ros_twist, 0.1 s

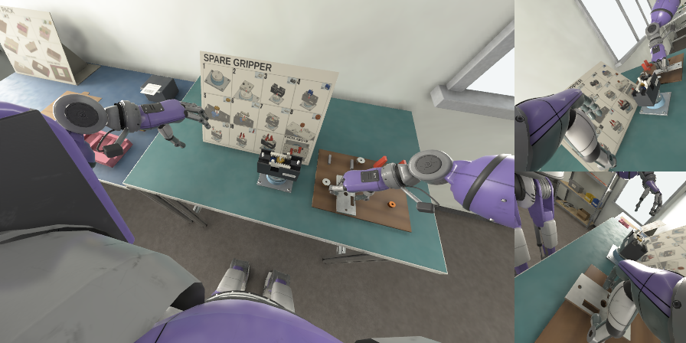R 351 -205 878, 1 -3 -100, -3 100 -3, 32, tips 16 15 109, 16 79 109, 6 44 69, -10 41 61. L 355 274 1027, 26 -23 -94, -71 61 -35, 74, tips 15 -2 125, 21 -91 126, 4 -92 125, -13 -92 122. Base. Head 15 61. Camera 85 17 1402, 47 13 -87, 26 -97 0

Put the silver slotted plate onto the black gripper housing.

right_twist: {linear: {x: 0.000, y: 0.000, z: 0.000}, angular: {x: 0.00, y: 0.00, z: 0.00}}
right_gripper: {position: 0.017}
right_thumb: {thumb_x: 0.000, thumb_y: 0.000, thumb_z: 0.000}
right_index: {index_x: 0.000, index_y: 0.000, index_z: 0.000}
right_middle: {middle_x: 0.000, middle_y: 0.000, middle_z: 0.000}
right_ring: {ring_x: 0.000, ring_y: 0.000, ring_z: 0.000}
left_twist: {linear: {x: 0.000, y: 0.000, z: 0.000}, angular: {x: 0.00, y: 0.00, z: 0.00}}
left_gripper: {position: 0.074}
left_thumb: {thumb_x: 0.000, thumb_y: 0.000, thumb_z: 0.000}
left_index: {index_x: 0.000, index_y: 0.000, index_z: 0.000}
left_middle: {middle_x: 0.000, middle_y: 0.000, middle_z: 0.000}
left_ring: {ring_x: 0.000, ring_y: 0.000, ring_z: 0.000}
cmd_vel: {linear: {x: 0.000, y: 0.000}, angular: {z: 0.00}}
head: {pan: 0.00, tilt: 0.00}
